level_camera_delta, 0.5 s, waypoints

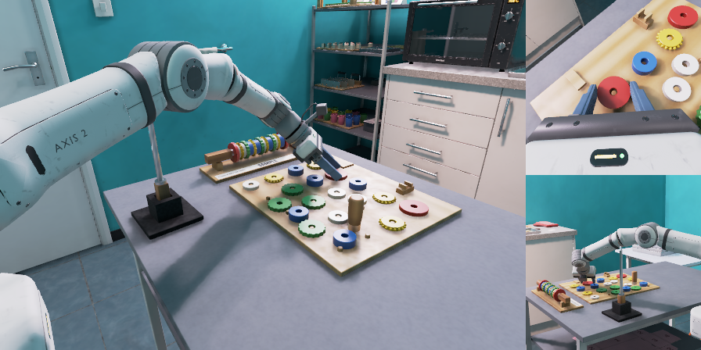R 176 362 803, 70 71 -10, -15 0 -99, 55. Base. Camera 389, -2 42 91, 100 4 0

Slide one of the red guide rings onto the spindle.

R470430490500501500490 B500500500
